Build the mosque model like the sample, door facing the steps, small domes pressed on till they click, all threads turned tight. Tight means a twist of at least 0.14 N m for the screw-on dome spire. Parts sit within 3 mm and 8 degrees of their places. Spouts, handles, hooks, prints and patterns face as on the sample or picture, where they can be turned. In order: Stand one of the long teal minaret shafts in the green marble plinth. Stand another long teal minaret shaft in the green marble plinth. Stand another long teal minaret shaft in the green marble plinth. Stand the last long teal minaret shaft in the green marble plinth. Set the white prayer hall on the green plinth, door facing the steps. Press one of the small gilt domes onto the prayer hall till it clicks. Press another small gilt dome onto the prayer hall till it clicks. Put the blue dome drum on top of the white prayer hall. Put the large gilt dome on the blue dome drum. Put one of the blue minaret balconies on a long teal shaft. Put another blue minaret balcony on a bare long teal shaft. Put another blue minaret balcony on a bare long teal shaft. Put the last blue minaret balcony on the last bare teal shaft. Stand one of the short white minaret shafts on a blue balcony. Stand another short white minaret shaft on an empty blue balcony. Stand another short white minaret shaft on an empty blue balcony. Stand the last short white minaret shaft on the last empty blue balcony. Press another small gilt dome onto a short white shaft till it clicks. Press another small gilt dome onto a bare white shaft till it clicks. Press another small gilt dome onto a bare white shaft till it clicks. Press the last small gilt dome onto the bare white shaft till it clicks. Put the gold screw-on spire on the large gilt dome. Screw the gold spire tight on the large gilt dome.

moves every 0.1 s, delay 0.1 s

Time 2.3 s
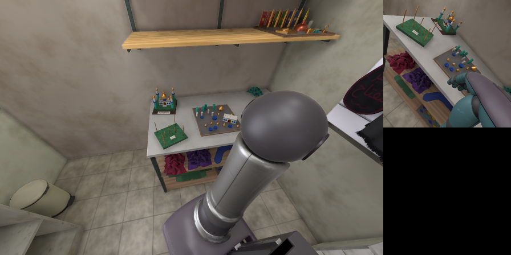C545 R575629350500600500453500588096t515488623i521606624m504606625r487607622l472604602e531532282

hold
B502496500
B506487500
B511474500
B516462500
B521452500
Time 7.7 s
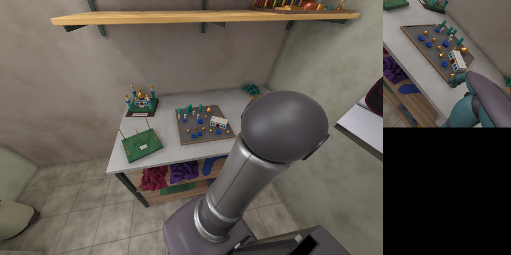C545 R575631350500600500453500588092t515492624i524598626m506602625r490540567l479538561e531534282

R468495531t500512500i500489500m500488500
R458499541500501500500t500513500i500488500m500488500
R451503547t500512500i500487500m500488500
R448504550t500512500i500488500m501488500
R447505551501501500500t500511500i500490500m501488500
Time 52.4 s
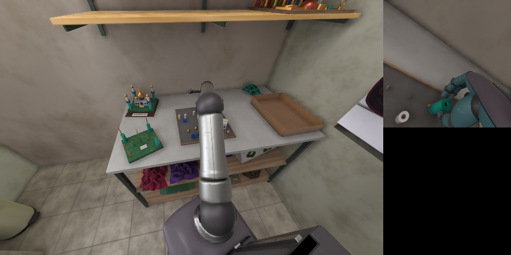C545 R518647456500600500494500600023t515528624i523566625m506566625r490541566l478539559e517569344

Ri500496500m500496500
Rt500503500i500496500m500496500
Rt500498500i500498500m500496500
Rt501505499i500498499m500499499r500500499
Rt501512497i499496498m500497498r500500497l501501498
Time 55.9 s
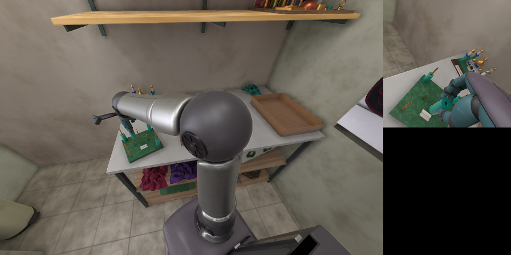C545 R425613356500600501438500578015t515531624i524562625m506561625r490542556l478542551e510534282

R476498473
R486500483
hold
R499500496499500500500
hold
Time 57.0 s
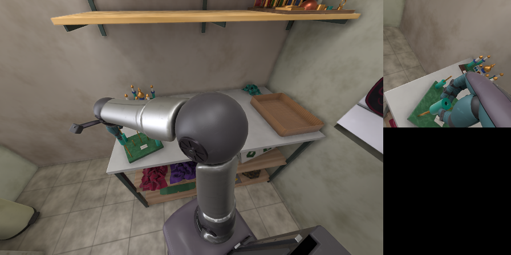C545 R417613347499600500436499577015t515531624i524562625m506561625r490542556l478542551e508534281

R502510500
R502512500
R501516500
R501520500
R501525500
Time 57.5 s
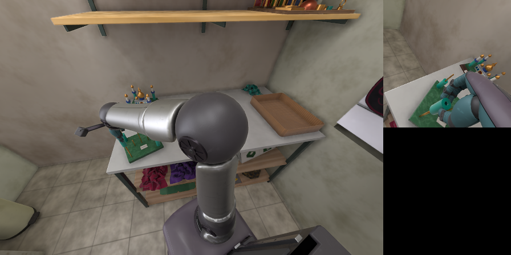C545 R417618347496600500436498577015t515531624i524562625m506561625r490542556l478542551e507534282

R502529500
R502532500
R502534499
R501533499
R501531499
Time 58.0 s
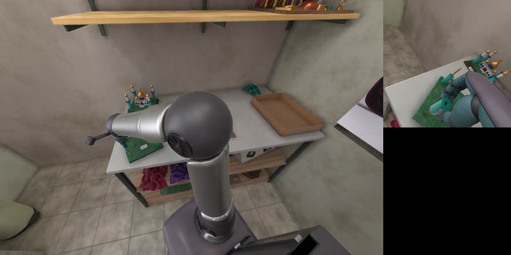C545 R417630347496600500436498577015t515531624i524561625m506561625r490542556l478542551e502536285

R501527500
R501523500
R501519499
R502516499
R502512500
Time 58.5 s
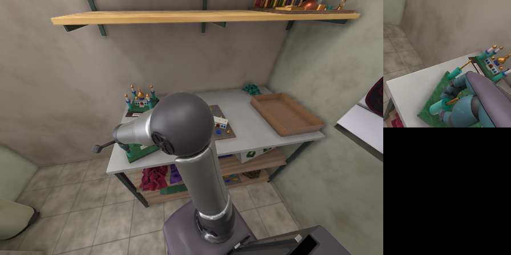C545 R417640347496600500436498577015t514531624i524561625m506561625r490542556l478542551e497537286

R501508500
R501505500
hold
hold
hold
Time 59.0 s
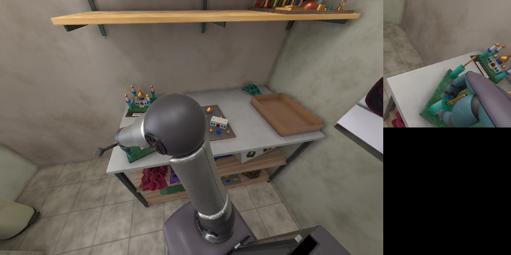C545 R417644347496600500436498577015t514531624i524561625m506561625r490542556l478542551e495538287

Rt500508498i499496499m500497499
Rt500500501i500500501m500499500
Rt500498500i500502500m500502500
Rt500496500i500504500m500504500
Rt501490499i500513499m500512500r500499502l500499501
Rt501477500i500525499m500525500l500500503
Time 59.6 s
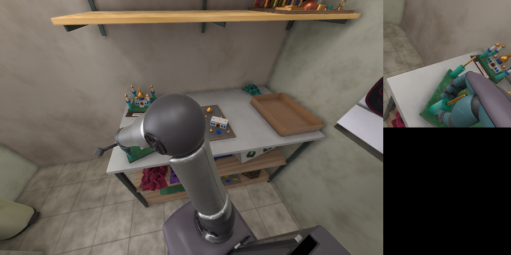C545 R417644347496600500436498577022t514527624i524564626m506564625r490542556l478542551e495538287

Rt501481500i500521500m500521500r500499506l500499503
Rm500513500l501498506
Ri500503500m500503500
Rr500500502l500500503
Rr500500502l500500502
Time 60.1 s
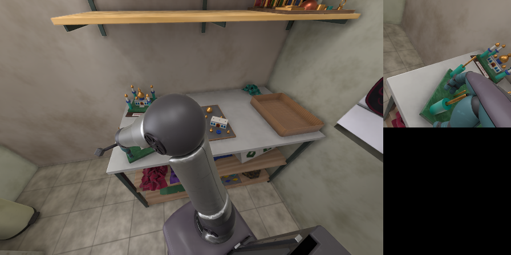C545 R417644347496600500436498577065t515507624i524587625m506587625r490541562l479539557e495538287

Rr500500502
R502492499r500500502
R502481499r500500502l501500501
R501465500
R501449500
R508443505
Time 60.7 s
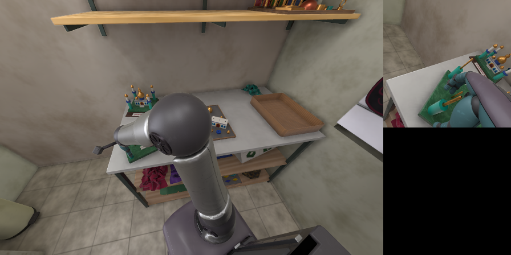C545 R417637347496600500436498577065t515506624i524587625m506587625r490541566l479539560e500536285

R521447514500501501500
R536462526499504501500
R548480535498508502500
R556496540497512502500
R560505542497514503500
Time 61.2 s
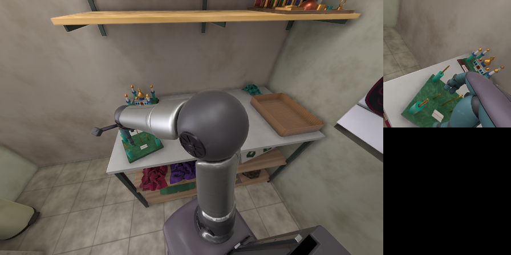C545 R428621355495600499440498580065t515506624i524587625m506587625r490541566l479539560e511534282

R562509543497516503500
R563510542497517504500
R564511540497517504500
R565511539497517504500
R565511538497517504500
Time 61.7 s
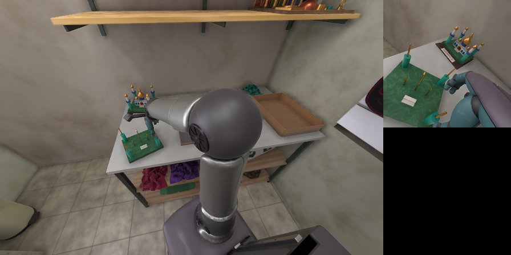C545 R449625370490599496457499590065t515506624i524587625m506587625r490541566l479539560e513534283

R565511538497517504500
R566511536498517504500
R567511535498517504500
R567511534498517504500
R567511533498517504500
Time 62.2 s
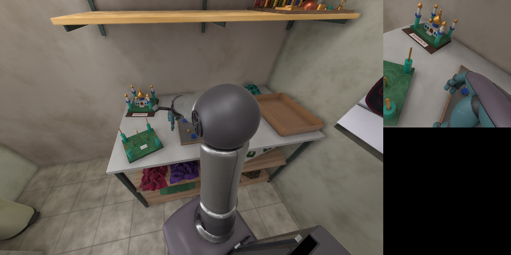C545 R477630387483598495481501598065t515506624i524587625m506587625r490541566l479539560e515535290

R568511532499517504500e503505523
R568510531499517505500
R569511529499517505500
R569510528500517505500
R570511527500517504500
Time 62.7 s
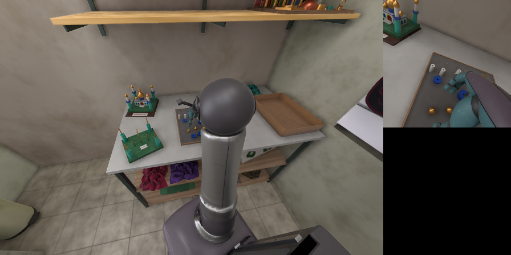C545 R503634400475597498504503600065t515506624i524587625m506587625r490541566l479539560e517537300

R570511526500517504500
R570511525500516505500
R570511524500516505500
R568510522500514504500
R562510519501511503500
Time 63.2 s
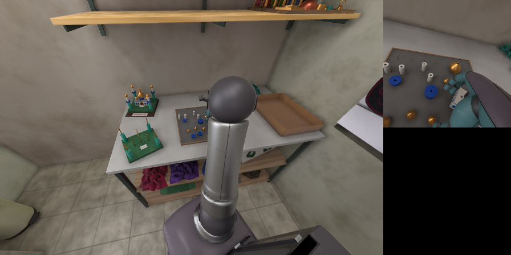C545 R530639411469595504526505596065t515506624i524587625m506587625r490541566l479539560e524541311

R552509515501507502500
R541510511501504501500
R528509507
hold
hold
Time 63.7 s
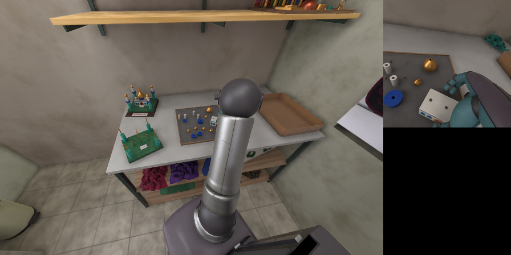C545 R547643416467594507534505594065t515506624i524587625m506587625r490541566l479539560e530545317

hold
hold
R500505499500501500500
R501511499
R501517499
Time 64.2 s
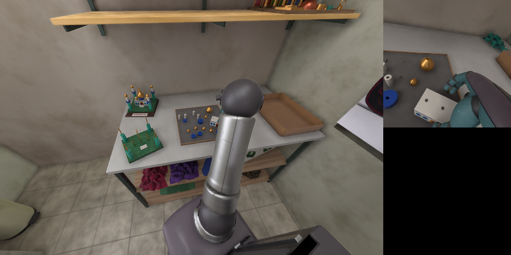C545 R549645417468594507535505594065t515506624i524587625m506587625r490541566l479539560e532546318

R501519499
R500517499500500499500
R500513499
R500508499
hold
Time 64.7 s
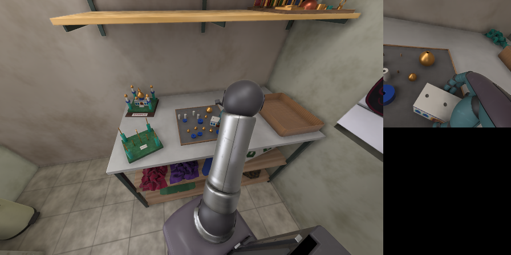C545 R549651417468595507535505594065t515506624i524587625m506587625r490541566l479539560e534548320

hold
hold
Rt500506500i500495500m500495500
hold
Rt500506500i500495500m500495500
Rt500505500i500495500m500495500
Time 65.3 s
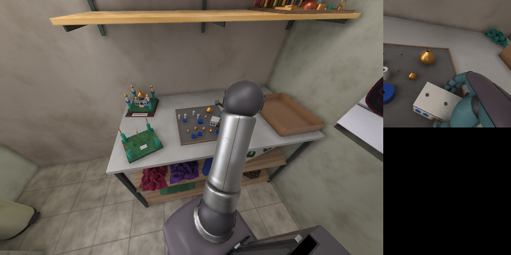C545 R549651417468595507535505594056t515511624i524582625m506583625r490541566l479539560e534548321

Rt500505500i500495500m500495500
Rt500499500i500495500m500495500
Rt500506500i500497500m500497500
Rt501522497i499491499m500491498r500500498l500500498
Rt503536492i499486498m500486496r500500497
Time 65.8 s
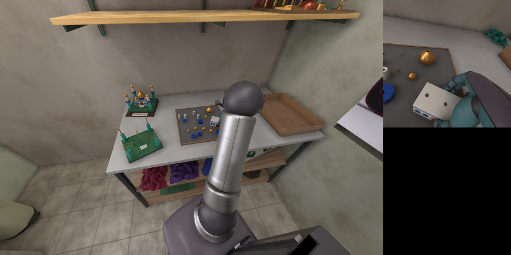C545 R549651417468595507535505594051t515512624i524578625m506578626r490541566l479539560e534548321

Rt503538490i498483497m499484495l500500497
R500497499t503538489i498480496m499481494r500500497
R499487498t503538489r500500497l501500498
R496475497l501501498
R484463493500498500500r500500497l501501498
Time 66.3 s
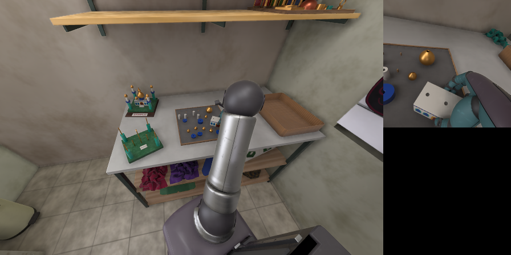C545 R549651417468595507535505594048t515515624i523578625m506578625r490541562l479539556e534548321

R469457488500496500500
R453461483500492500500r500501497l500500498
R443467479500489500500
R436475477500486500500r499501498l500500498
R434479477500485500500
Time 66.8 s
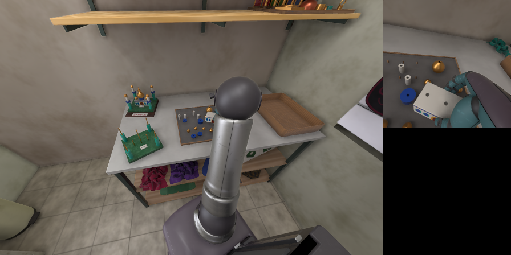C545 R534636411468595504527505596048t515515624i523578625m506578625r491541558l479540553e524540308

R433481476500484500500
R433481476500484500500r500501499l500501499
R433481476500483501500
R432482476500483501500
R432481476500483501500
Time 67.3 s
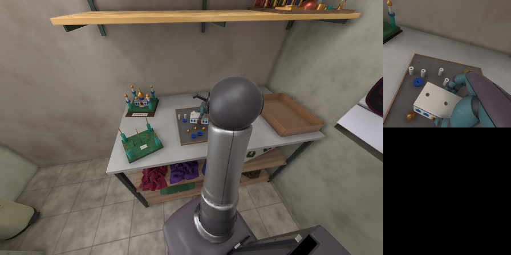C545 R508629402468595497505505600048t515515624i523578625m506578625r490542556l478541551e520536298

R432482476500484500500
R433481476500484500500
R433482476500484500500
R433481476500484500500
R433482476500483500500
